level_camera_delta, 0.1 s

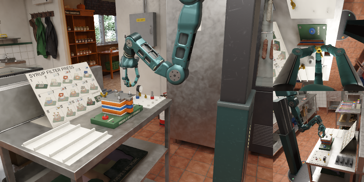R -50 273 1112, 0 100 2, 48 2 -88, 12, tips 0 -13 152, 14 8 153, -11 6 152. Base. Camera 435, -1 27 96, 100 4 0

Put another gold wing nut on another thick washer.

R496495474499491499489t500509496i487493494m510494495 B500500500
